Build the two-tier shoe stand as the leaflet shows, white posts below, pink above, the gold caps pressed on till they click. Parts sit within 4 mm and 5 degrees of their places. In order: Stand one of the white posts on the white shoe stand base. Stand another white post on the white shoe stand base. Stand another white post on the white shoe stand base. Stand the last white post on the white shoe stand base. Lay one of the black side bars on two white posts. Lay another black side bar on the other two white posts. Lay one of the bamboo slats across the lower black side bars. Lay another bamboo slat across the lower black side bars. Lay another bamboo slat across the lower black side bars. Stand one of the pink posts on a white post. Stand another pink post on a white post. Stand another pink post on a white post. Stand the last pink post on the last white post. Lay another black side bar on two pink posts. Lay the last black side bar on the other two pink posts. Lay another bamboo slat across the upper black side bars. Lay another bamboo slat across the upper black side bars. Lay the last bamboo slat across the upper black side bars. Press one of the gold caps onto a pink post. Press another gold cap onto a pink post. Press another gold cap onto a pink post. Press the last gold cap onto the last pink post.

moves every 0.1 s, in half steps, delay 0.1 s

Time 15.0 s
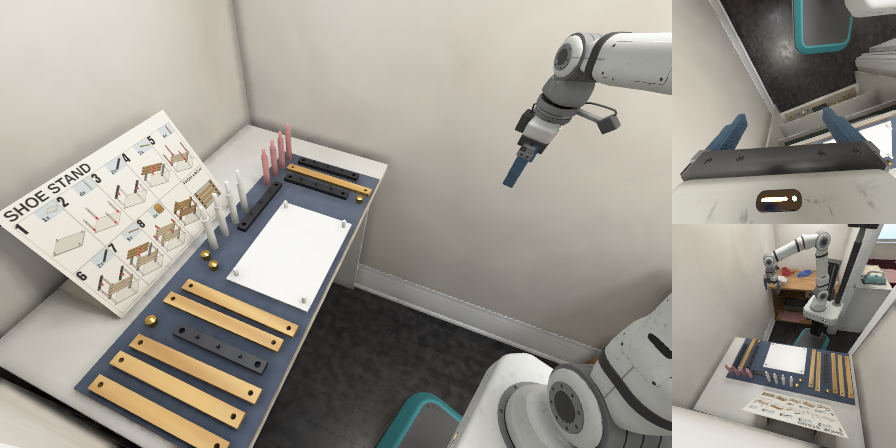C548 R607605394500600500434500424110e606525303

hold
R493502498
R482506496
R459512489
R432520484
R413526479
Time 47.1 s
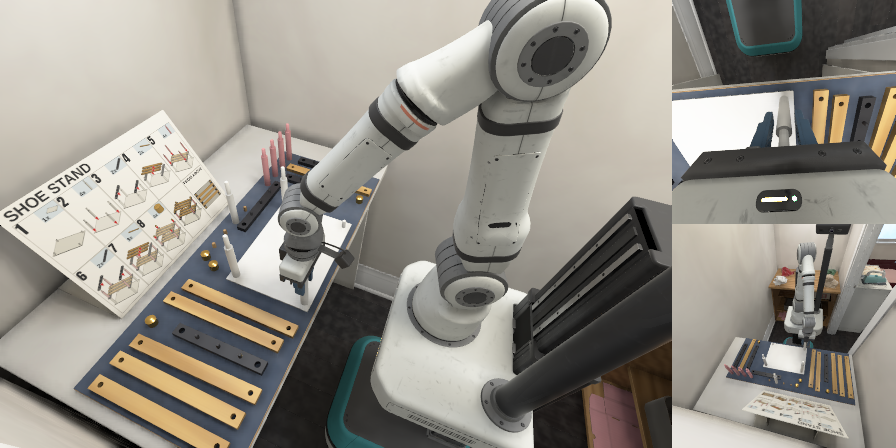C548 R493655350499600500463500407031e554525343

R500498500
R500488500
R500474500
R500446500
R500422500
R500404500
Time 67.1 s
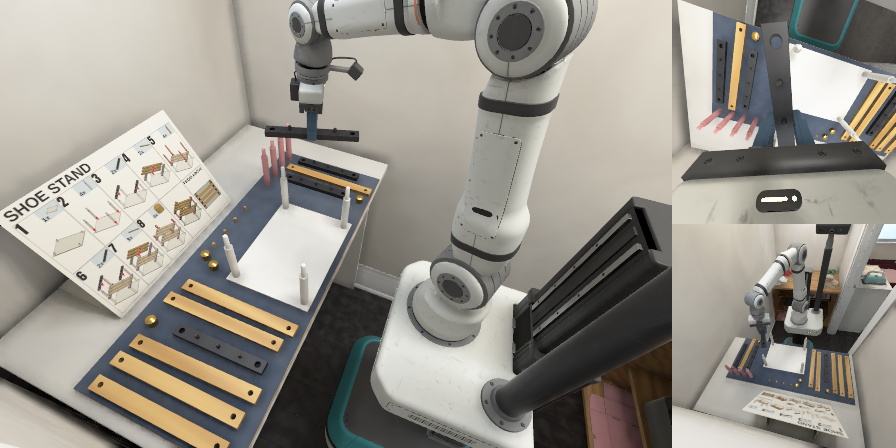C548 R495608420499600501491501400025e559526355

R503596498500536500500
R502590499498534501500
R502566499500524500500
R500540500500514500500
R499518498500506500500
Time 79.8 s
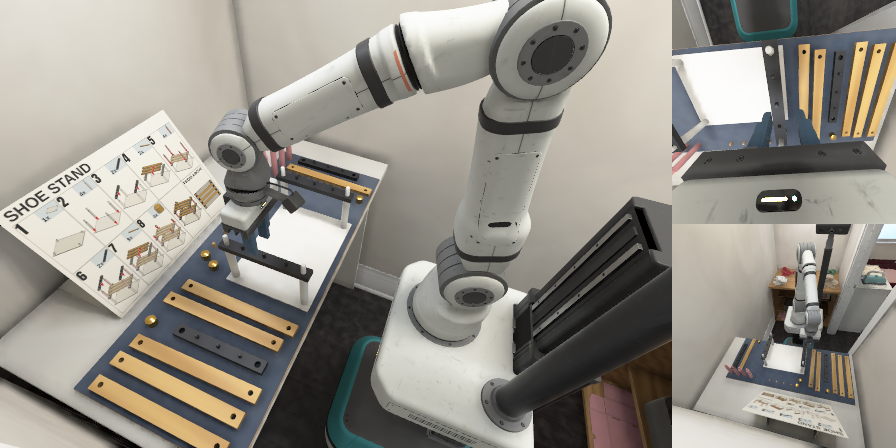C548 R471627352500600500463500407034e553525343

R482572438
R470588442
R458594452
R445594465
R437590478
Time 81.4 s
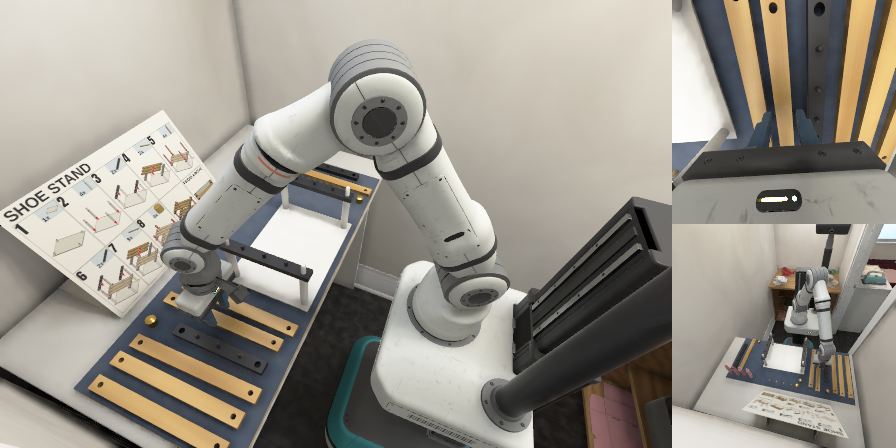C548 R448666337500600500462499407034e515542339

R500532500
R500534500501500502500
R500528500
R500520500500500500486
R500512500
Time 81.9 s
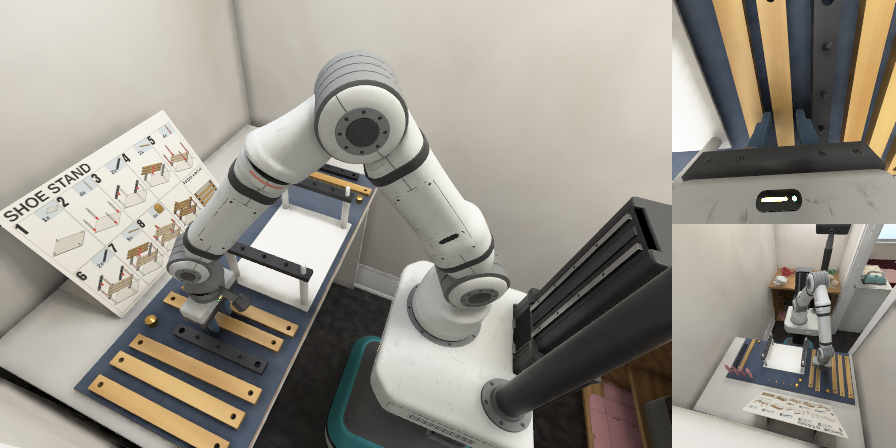C548 R448673337499600500462500407034e510545339

R500506500
hold
hold
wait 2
R500488500500500500490
R500470500500504500500
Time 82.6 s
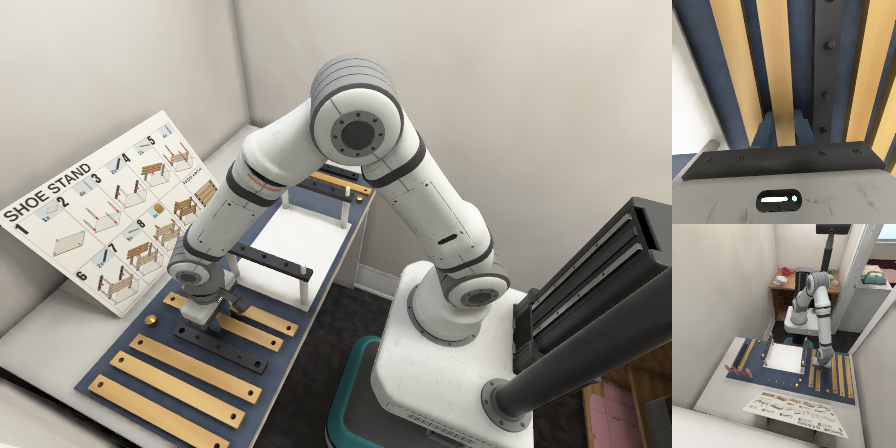C548 R448673337499600500462500407027e510545339

R500438500500516500500
R501412502500526500500
R503394508500534500500
R507388515500538500500
R512390526500540500500
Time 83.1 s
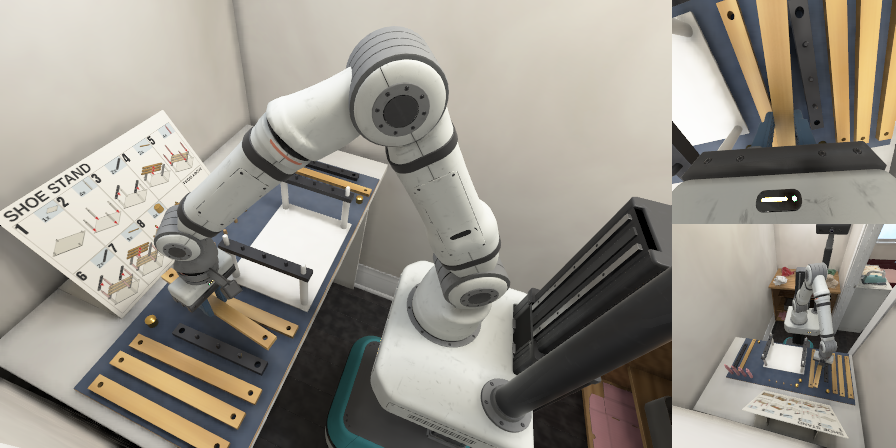C548 R448654338499600500445499417027e520538340

R517396538500540500500
R520406548500540500500
R523414556500540500500
R529420566500540500500
R533422575502540499500
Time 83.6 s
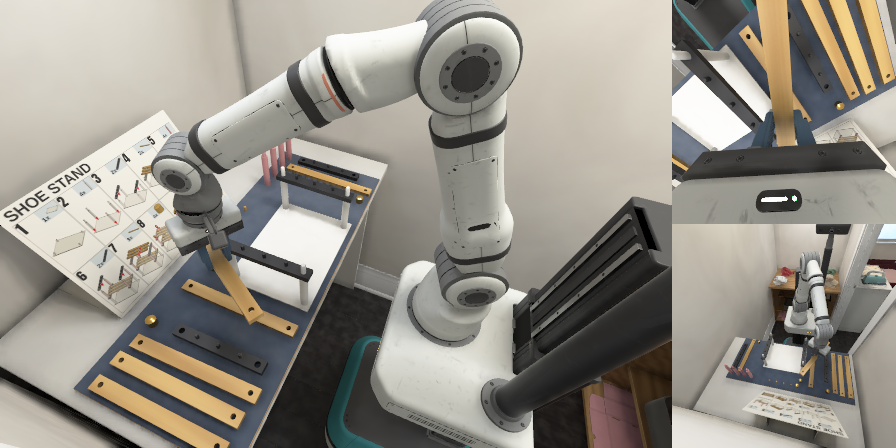C548 R454627351499600500417499444027e539529344

R534428580502540499500
R534434583500538500500
R536442589500538500500
R541450595500538500500
R541462598502538499500
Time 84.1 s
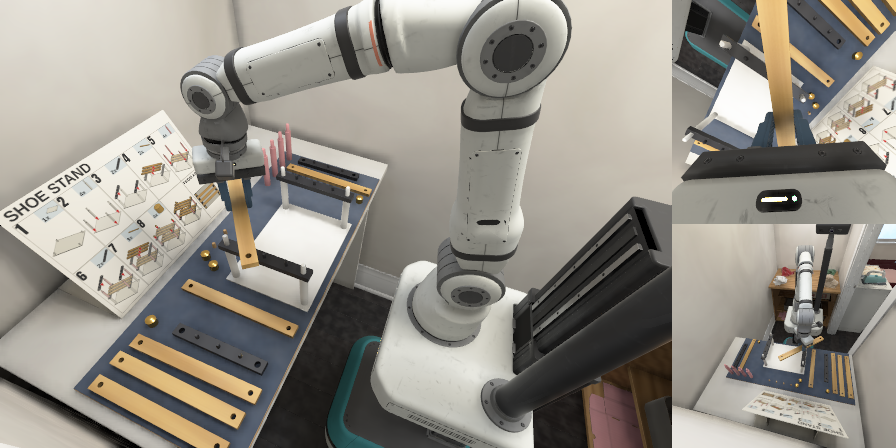C548 R462612371499600500404499473027e548527347

R541476595502540499500
R534500583502540499500
R526524566500540500500
R517556545500540500500
R511580527500540500500
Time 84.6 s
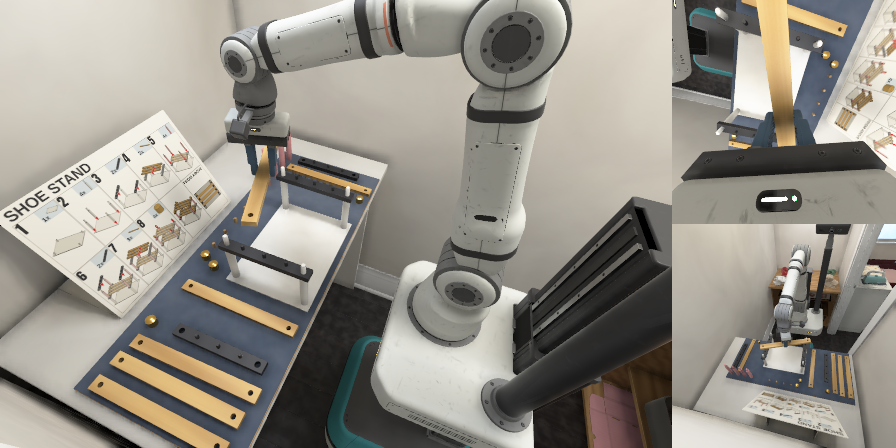C548 R471611391499600500400499508027e552526351

R506596511502536499500
R502594503502532499500
R502572499500524500500
R500544500498516501500
R500518500
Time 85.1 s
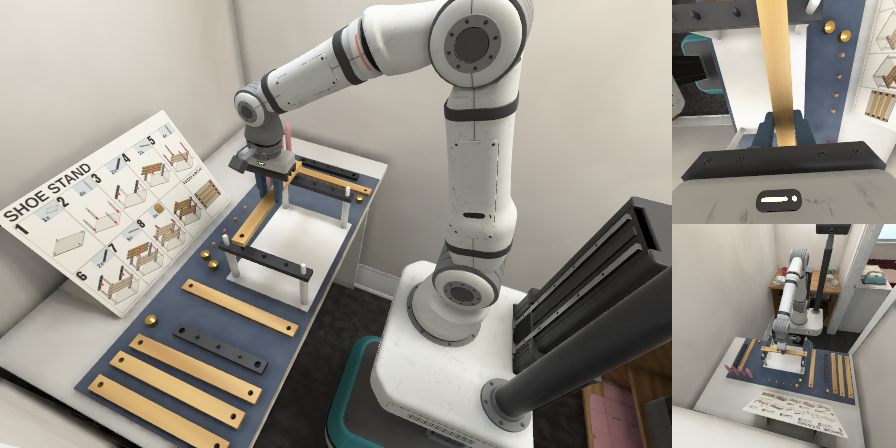C548 R472633394500600500407500535027e545529356

R500506500500502500500
hold
hold
hold
R500506500
R500514500500502500500
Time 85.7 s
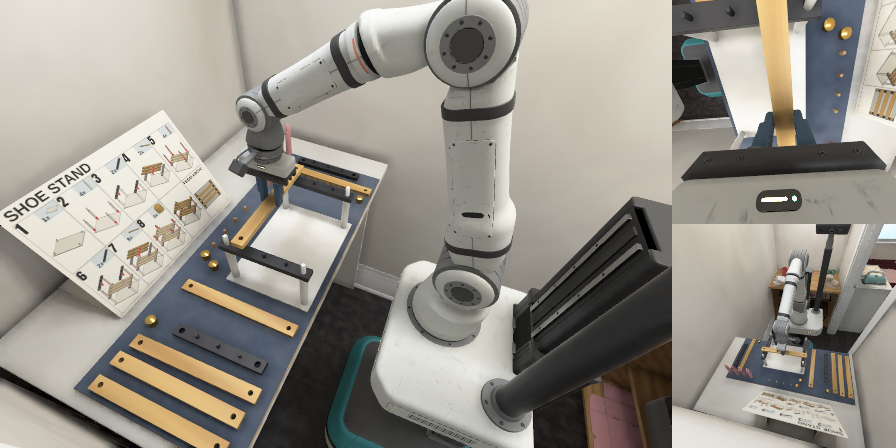C548 R472634394499600500407500537027e544529356

R501520502
R501522502
R500520500
R500518500
R500510500
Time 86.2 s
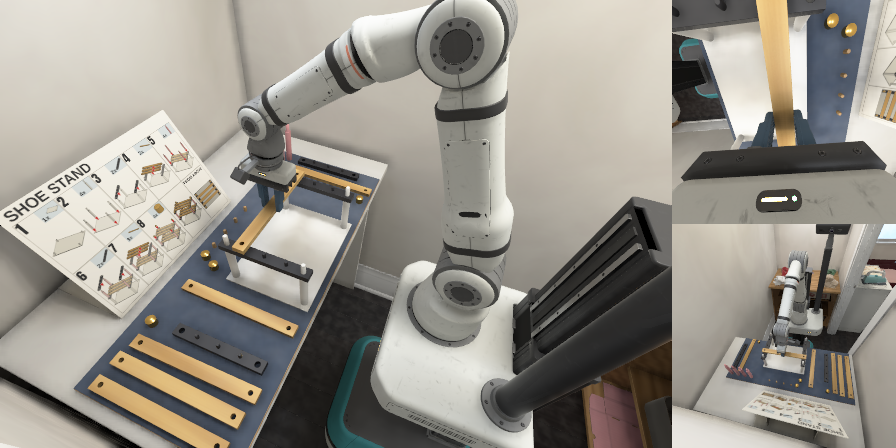C548 R472640394500600500408500538027e541530358

R500504500
hold
hold
R500500500500500500510
R502500499500500500508
hold
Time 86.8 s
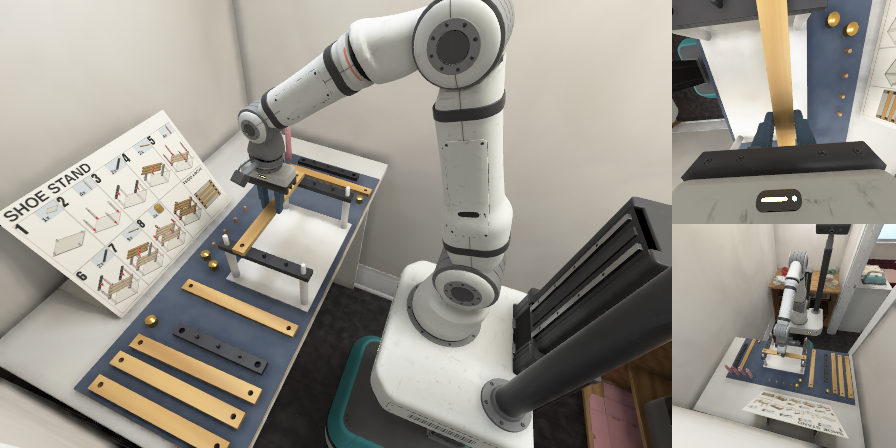C548 R472641394500600500408500538037e541530358

hold
R500492500
R500480500500498500500
R498458497500490500500
R496434488500478500500
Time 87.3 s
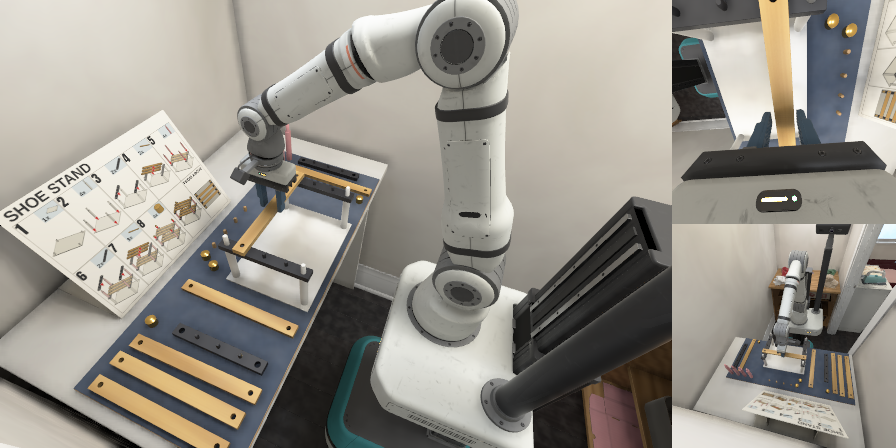C548 R472637394500600500407500536035e543529357

R493424475500470500527
R488428461500464500500
R481440446500462500500
R474448431500460500500
R473456420500460500500
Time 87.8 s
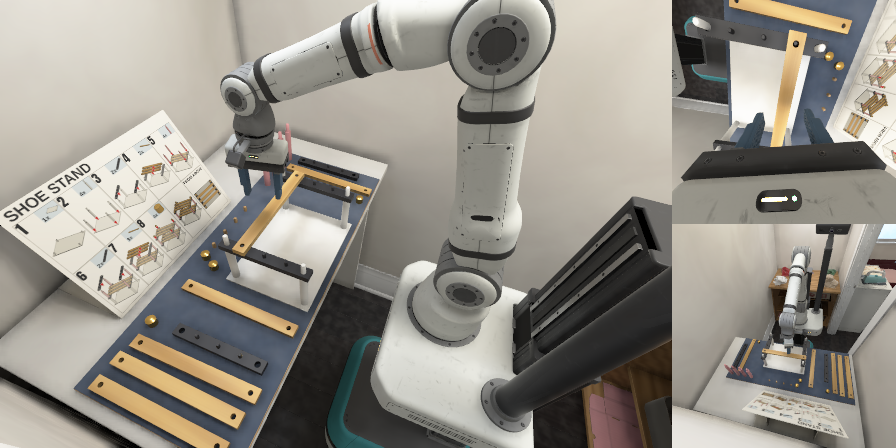C548 R468620383499600500400499505062e549527350

R469462415500460500500
R470474412500460500500
R469488408499460498500
R468502406497460500500
R468516406498460501500
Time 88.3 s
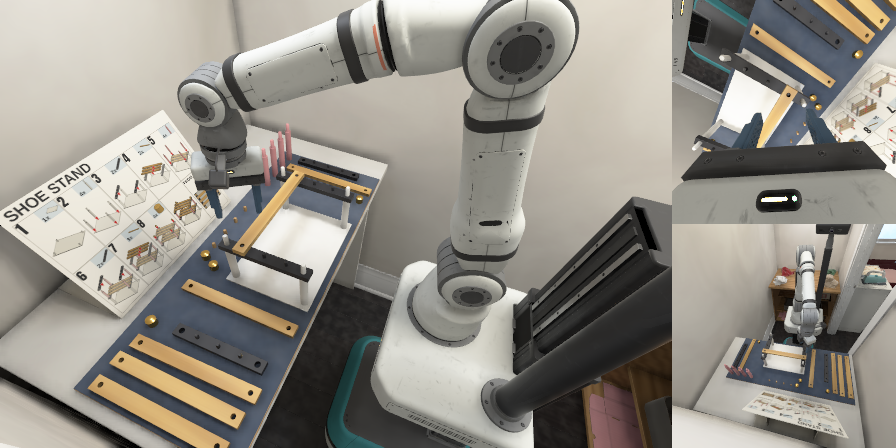C548 R460614359500600500405500470062e548527345

R469532415498462501500
R476550427500462500500
R481564449499460498500
R489574470498460501500
R495584486498460501500
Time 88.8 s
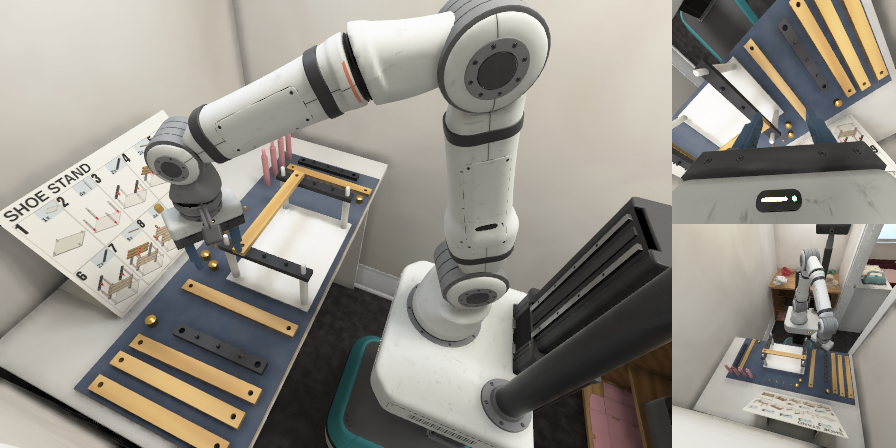C548 R454627343500600500421500439062e539529342

R499594496500460500500
R499602498500460500500
R500604500500462500500
R500600500498462501500
R500592500498464501500
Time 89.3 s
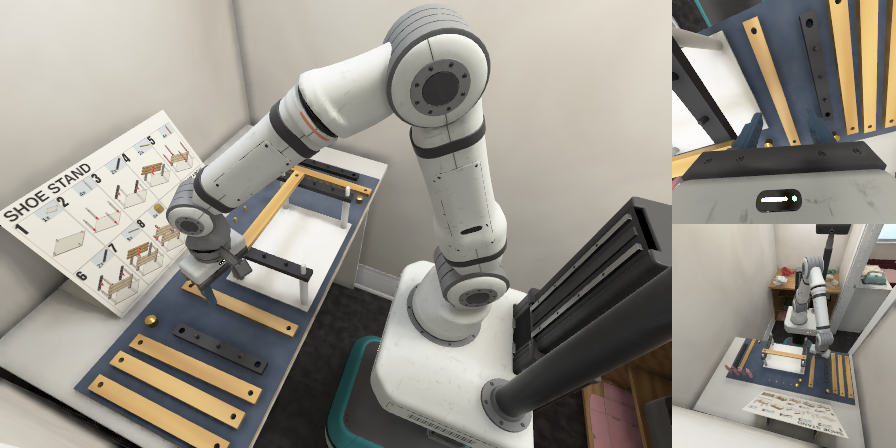C548 R454651342500600500444500417062e529533342

R500574500500472500500
R500550500501482502500
R500526500501490502500
R503510500
R503502500500498500500
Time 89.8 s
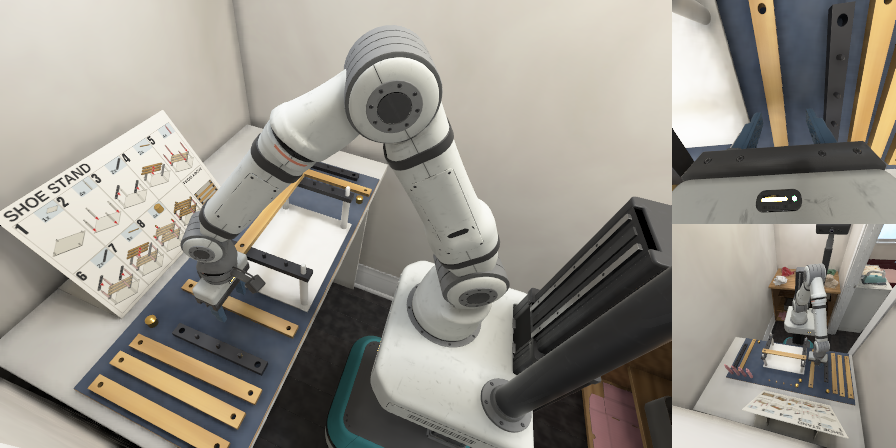C548 R454665342499600500461500408062e519539342

R500500500
hold
hold
hold
R500508500
R500520500
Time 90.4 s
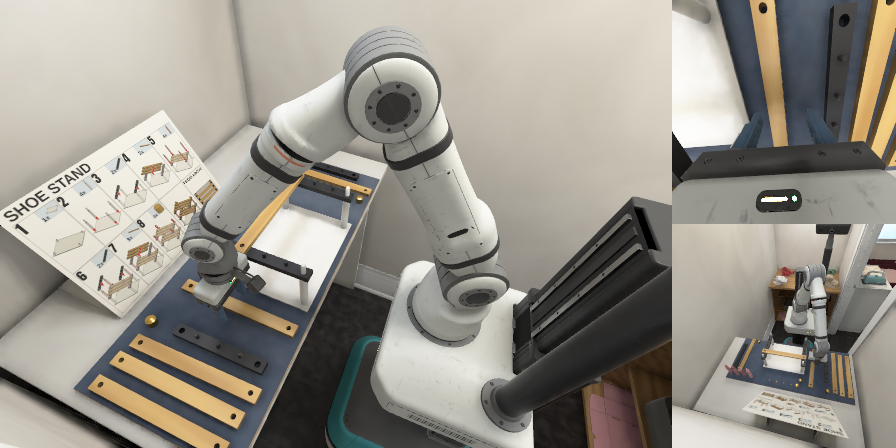C548 R454665342499600500462500408062e518539342

R500532500
R500536500
R500530500
R500520500500500500460
R502510499500500500460
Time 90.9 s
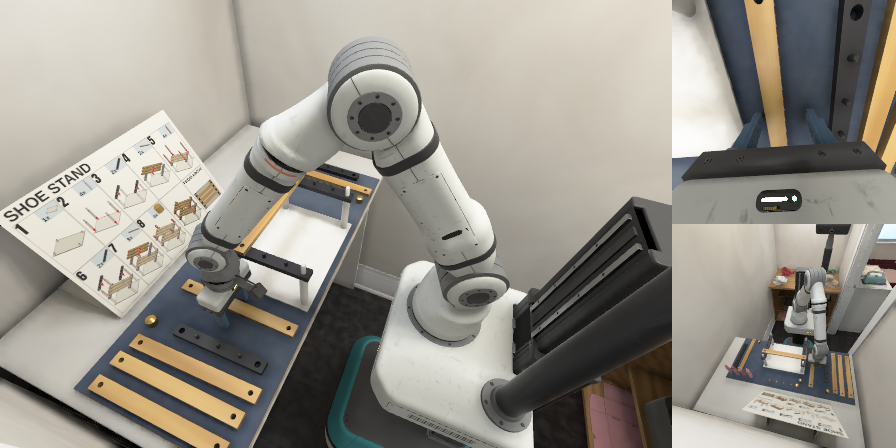C548 R454673342499600500461500408062e514543342

R500506500500500500460
hold
R500500500500500500468
hold
hold
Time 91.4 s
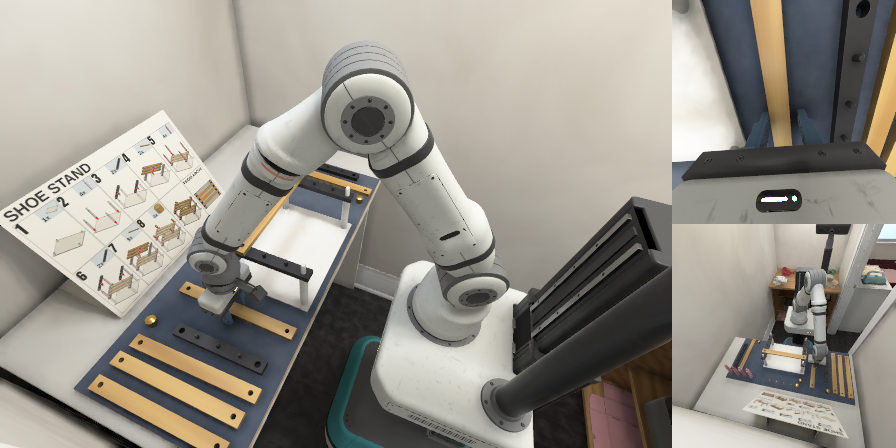C548 R454674342499600500461500408030e513543342

hold
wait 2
R500486500500500500490
R500470500
R500440500
R501416502
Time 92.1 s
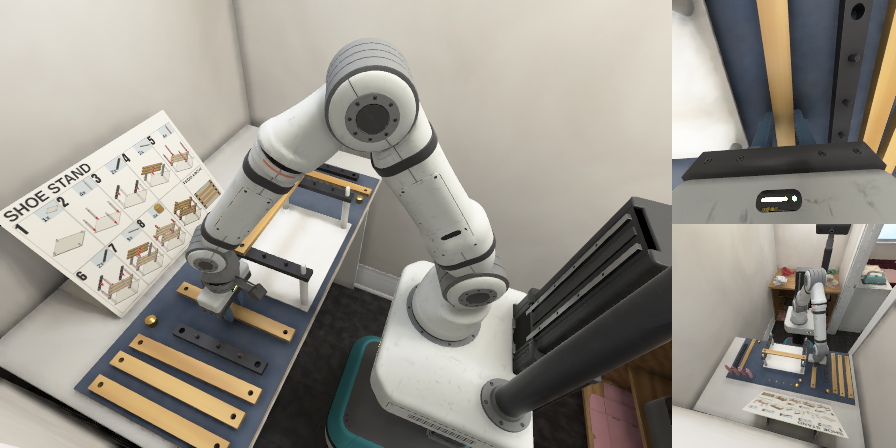C548 R454671342499600500461500408027e515542342

R500394503
R499388506
R496388518
R495394532500502500500
R490410546500516500500
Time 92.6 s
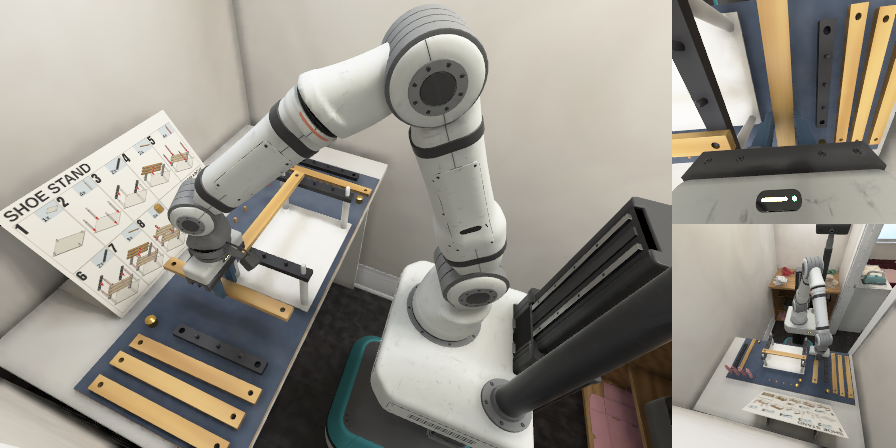C548 R453643345499600500461500408027e533532343

R489430554500528500500
R486446564500536500500
R485454572500540500500
R487460578500540500500
R491464580500540500500
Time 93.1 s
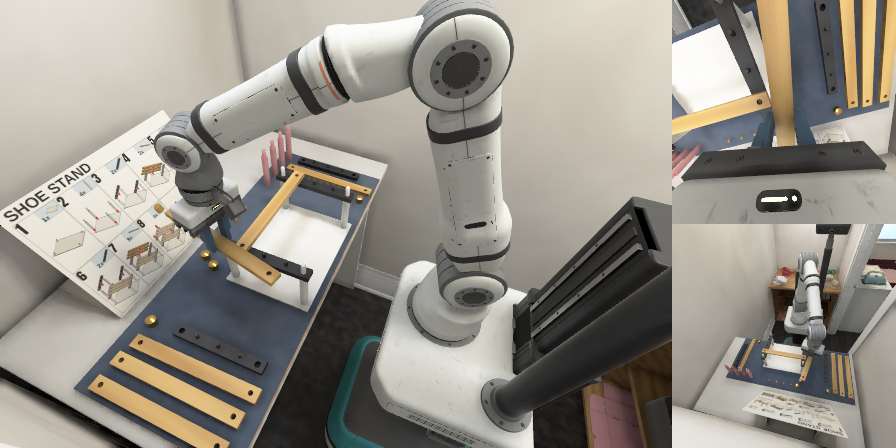C548 R450627361499600500438499422027e535531348

R502466577502540499500
R514464570502540499500
R529464561500538500500
R542464551500538500500
R558464541500540500500
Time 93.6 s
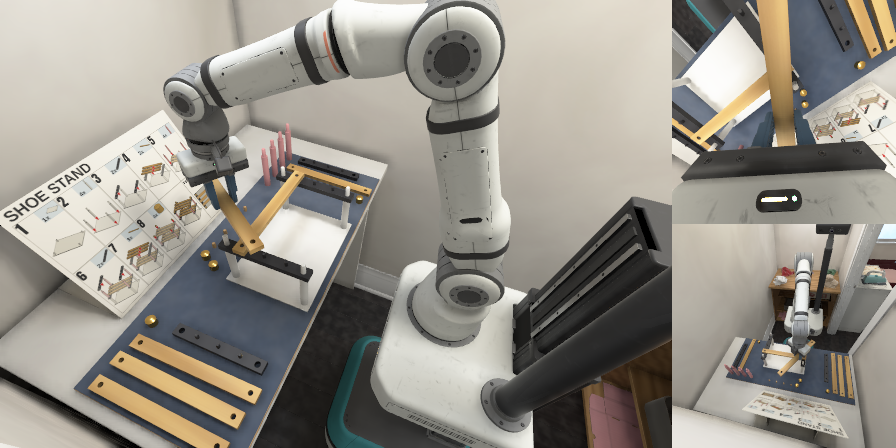C548 R454618379499600500415499448027e540530352

R569466533502540499500
R577470524502538499500
R579476520500538500500
R571488516500540500500
R561502513500540500500
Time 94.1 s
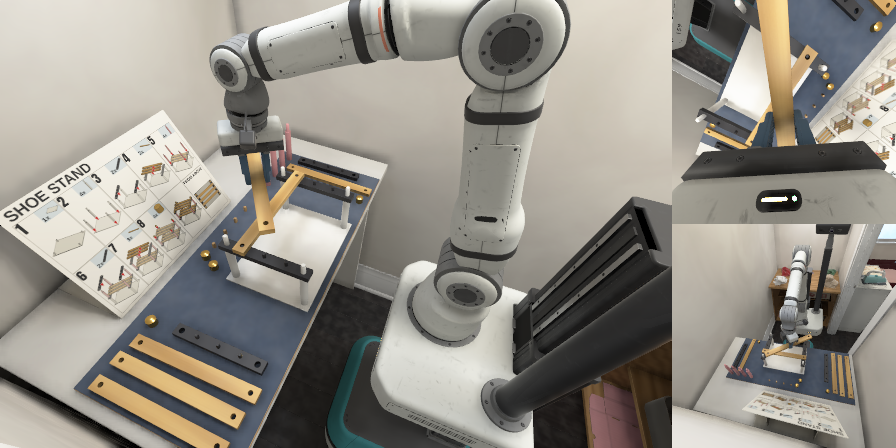C548 R472610386499600500402499481027e555525349

R551520511500538497500
R545536508499538498500
R533556507500540500500
R521572504500540500500
R511580501500536500500
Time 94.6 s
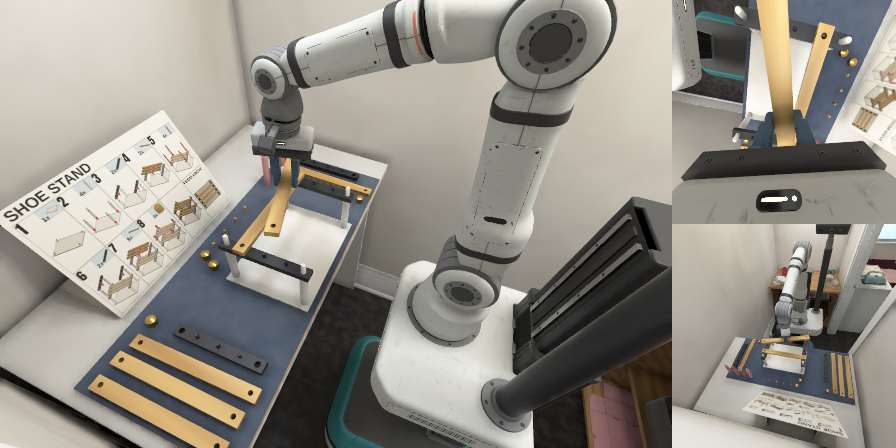C548 R483617388499600500401499512027e560525348

R503576500500532500500
R500558500500524500500
R500536500500514500500
R500516500500506500500
hold
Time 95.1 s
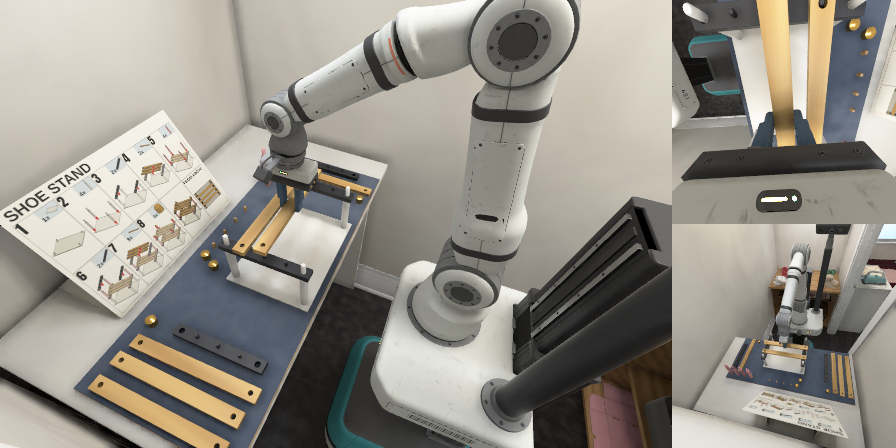C548 R484634389500600500407500537027e554526351

R500500500
hold
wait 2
R500506500
R500514500501500502500
R500520500
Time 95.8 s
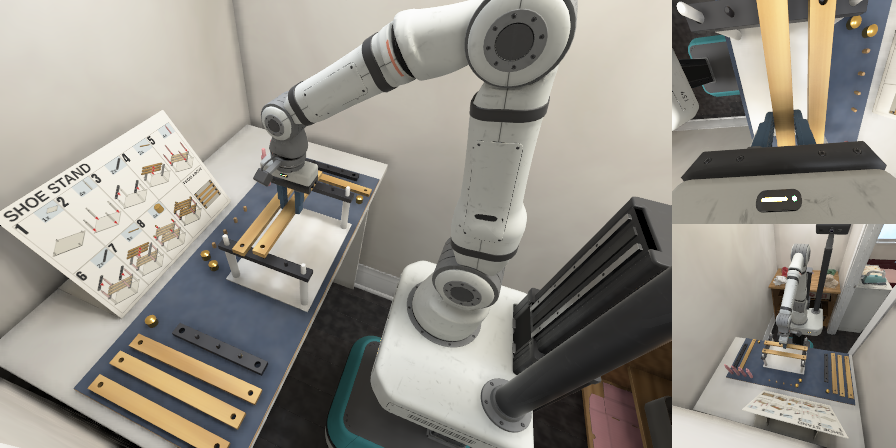C548 R484636389500600500407500537027e553526352

R500520500
R501520502
R501520502
R500512500
hold
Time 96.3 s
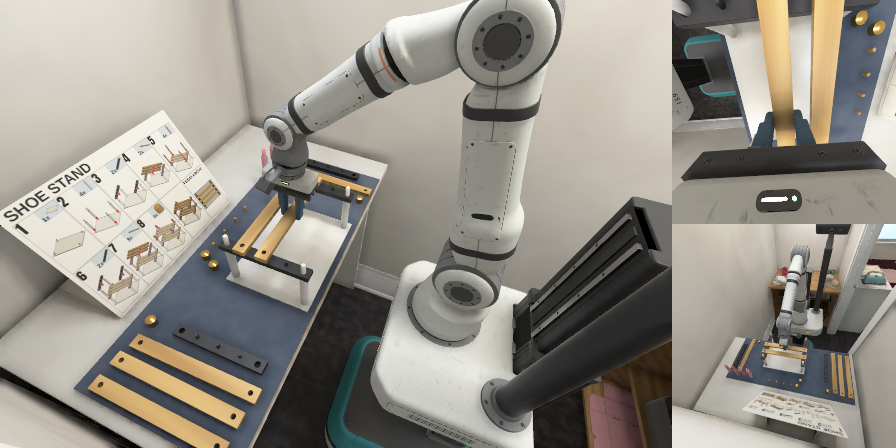C548 R484641389499600500407499537027e550527353

hold
hold
R500500500500500500510
R500500500500500500509
hold
hold
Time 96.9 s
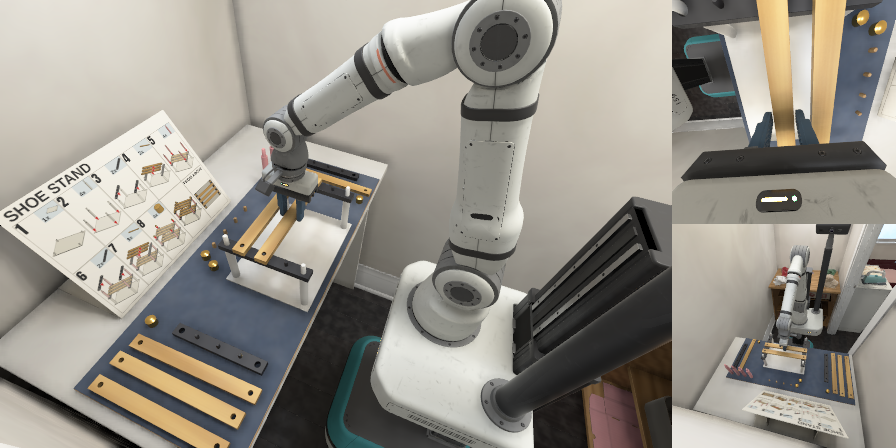C548 R484641389499600500407499537036e550527353

R500494500
R500480500
R500458500500492500500
R502432499500478500500
R502414503500468500500
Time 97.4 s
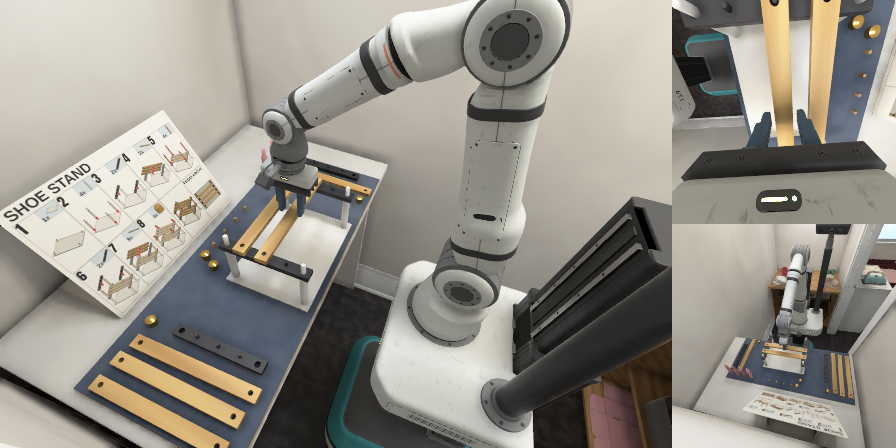C548 R484635389499600500406499534036e552526352

R504408512500464500500
R507422525500462500500
R511442537500460500500
R514466547500460497500
R517488558500460497500
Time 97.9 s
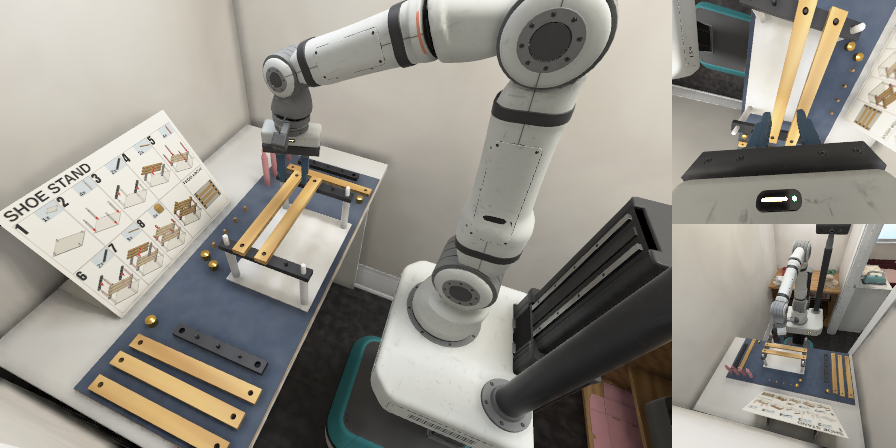C548 R486615396499600500400499497036e561525349

R520510568500462500500
R524528583500462500500
R527542590500460500500
R528554595502460499500
R528560592503462500500
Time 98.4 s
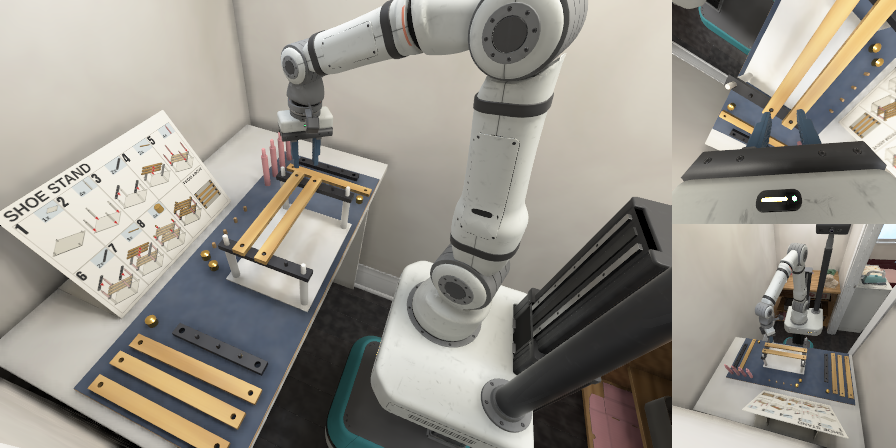C548 R492623417499600500407499463036e555527358

R528562588503462500500
R524564583500460500500
R523568578500460500500
R523572576502460499500
R523574576503460500500
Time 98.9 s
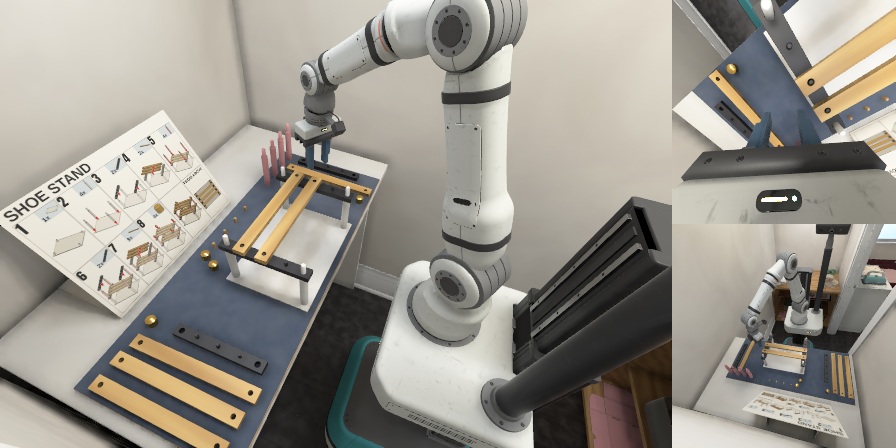C548 R499640438499600500425499434036e547533375

R523576576502460499500
R522578577502462499500
R521576572502462499500
R520570568501464502500
R517556555501472502500
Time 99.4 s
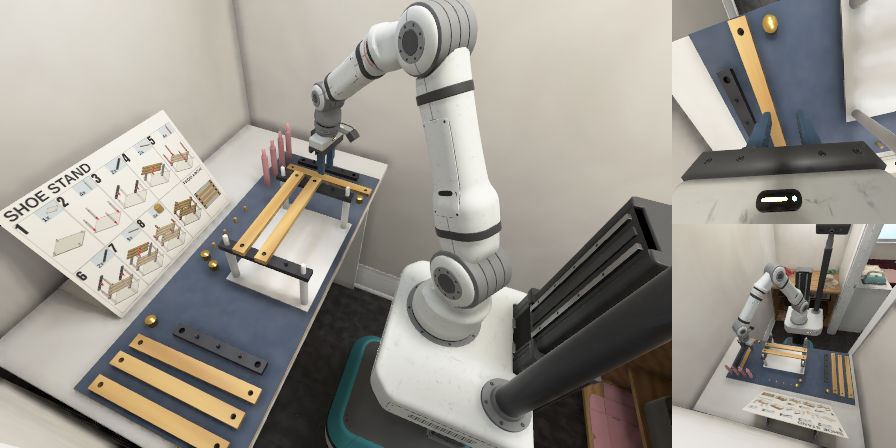C548 R504659457500600500452500412036e542544393

R511538537500480500500
R505520519502488499500
R502508506
R501502502
hold
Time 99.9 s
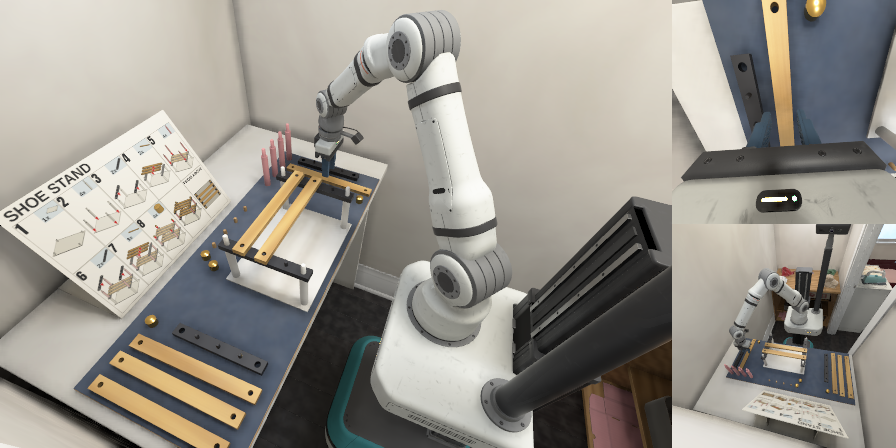C548 R506665462500600500461500408036e541548399

hold
hold
R500508500
R500520500
R500532500
R500534500
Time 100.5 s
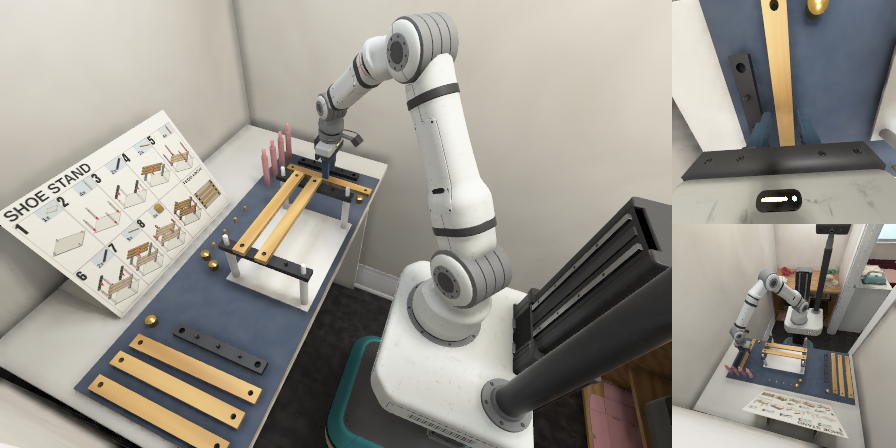C548 R506669462500600500461500408036e540549400

R502530499
R502520499501500502485
R500510500
R500506500
hold
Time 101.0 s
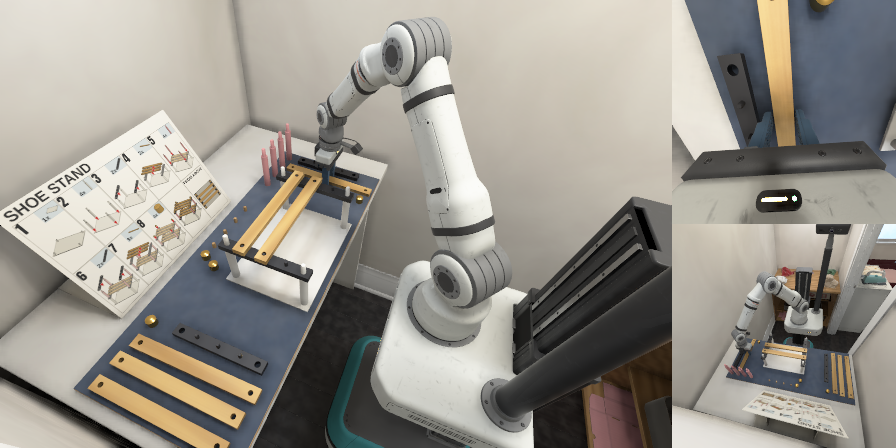C548 R506674462499600501461501408028e539551402

hold
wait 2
R500490500500502500490
R500472500500504500500
R500440500500514500500
R500414500500526500500
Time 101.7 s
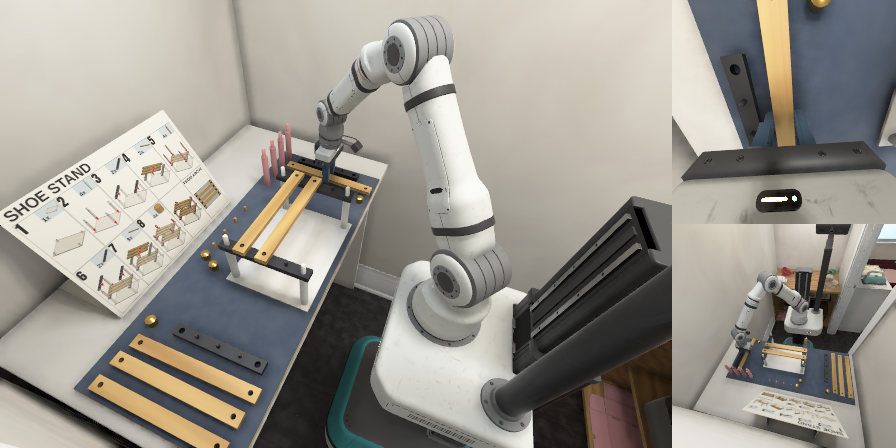C548 R506668462499600501457501410027e540549400

R500394500500534500500
R500388497500538500500
R500390490500540500500
R498398481498540501500
R495408468498538501500
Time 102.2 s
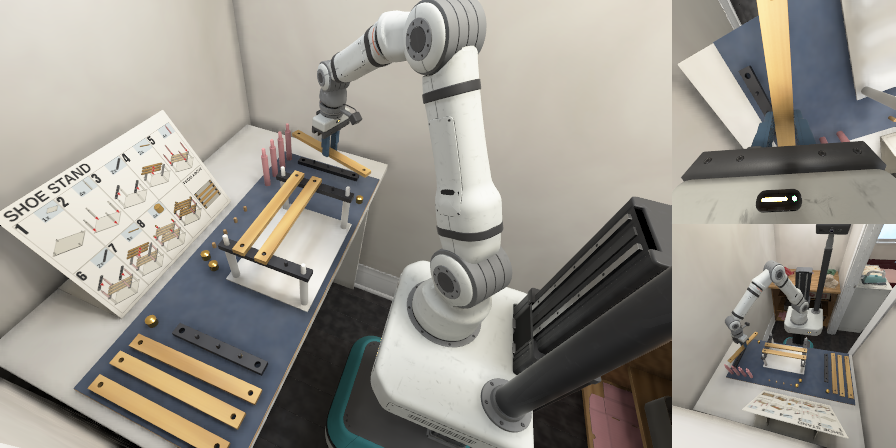C548 R506641461499600501429500429027e546539388

R494420456499538498500
R494438447499538498500
R493454442500540500500
R492468435500540500500
R490478429500540500500
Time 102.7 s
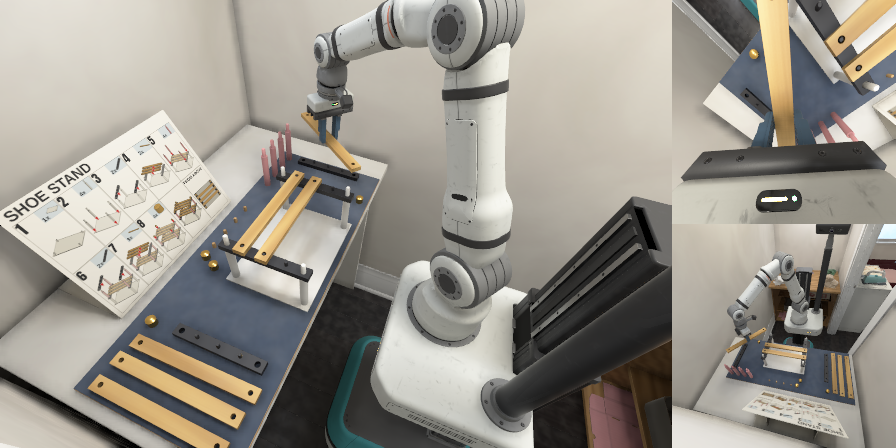C548 R504626449500600501411500454027e550533377

R489490420498538501500
R490500412498538501500
R488510400498540501500
R486516391500540500500
R486520387500540500500
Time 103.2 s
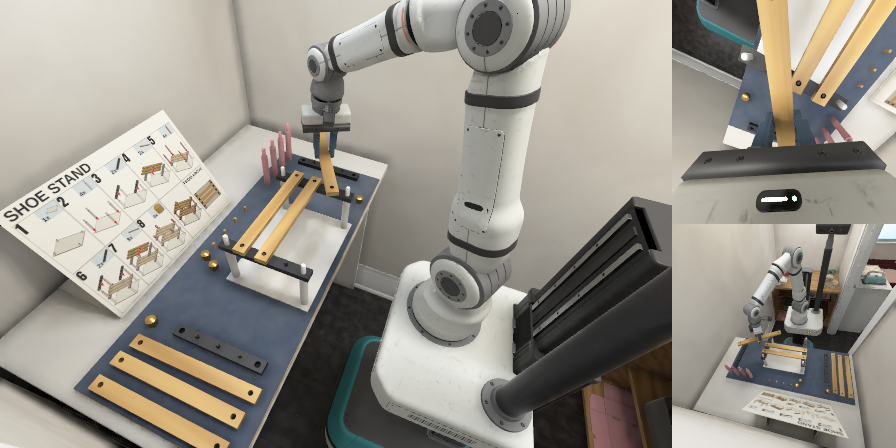C548 R501627423500600501400500492027e556527360

R486522387498538501500
R486522387498538501500
R487522389498538501500
R486520394500538500500
R488518406498534501500
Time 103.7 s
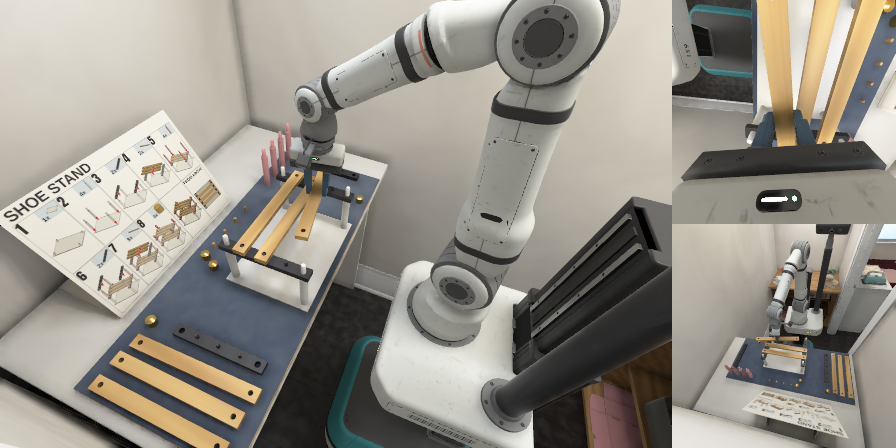C548 R497632395500600502403499525027e562524348

R490512432497524500500
R494508456497514500500
R495504481500506500500
hold
R500498500
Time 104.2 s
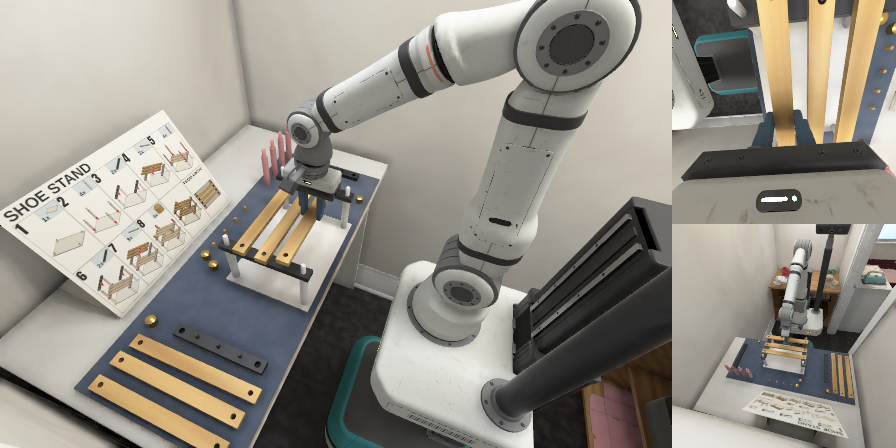C548 R496634384500600501407499537027e564524346

hold
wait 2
R500508500
R500516500498502501500
R499520498
R500520500
